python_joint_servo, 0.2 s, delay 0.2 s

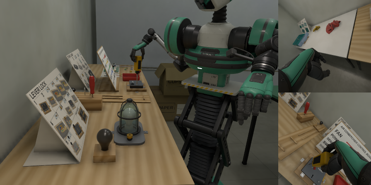R joints -45 6 118 108 82 -102 -44, -129 -596 232, 0 0 -100, 83 -56 0, 36, tips 5 20 123, 22 68 125, 5 73 125, -12 65 121, -28 67 109. L joints 57 75 -51 127 57 -74 50, 460 259 240, 0 0 -100, -100 0 0, 15, tips 15 -26 125, 15 -68 126, 6 -43 74, -10 -40 66, -21 -39 59. Torso joints 310. Base. Camera 1096 363 488, -76 -58 -31, -62 79 4
right.servo_j([-0.777, 0.097, 2.057, 1.878, 1.423, -1.776, -0.761])
right.gripper.move(0.036)
right.move_thumb(0.005, 0.020, 0.123)
right.move_index(0.022, 0.068, 0.125)
right.move_middle(0.005, 0.073, 0.125)
right.move_ring(-0.012, 0.065, 0.121)
right.move_little(-0.028, 0.067, 0.109)
left.servo_j([1.002, 1.304, -0.884, 2.215, 1.001, -1.298, 0.876])
left.gripper.move(0.015)
left.move_thumb(0.015, -0.026, 0.125)
left.move_index(0.015, -0.068, 0.126)
left.move_middle(0.006, -0.043, 0.074)
left.move_ring(-0.010, -0.040, 0.066)
left.move_little(-0.021, -0.039, 0.059)
torso.move(0.310)
base.move(0.000, 0.000, 0.000)

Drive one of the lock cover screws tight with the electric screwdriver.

right.servo_j([-0.790, 0.116, 2.048, 1.832, 1.448, -1.796, -0.822])
right.gripper.move(0.021)
right.move_thumb(0.029, 0.053, 0.113)
right.move_index(0.020, 0.056, 0.122)
right.move_middle(0.004, 0.060, 0.121)
right.move_ring(-0.013, 0.063, 0.121)
right.move_little(-0.027, 0.067, 0.109)
left.servo_j([1.004, 1.301, -0.884, 2.217, 1.000, -1.303, 0.879])
left.move_index(0.015, -0.069, 0.126)
left.move_middle(0.006, -0.044, 0.074)
left.move_ring(-0.010, -0.041, 0.066)
left.move_little(-0.021, -0.040, 0.059)
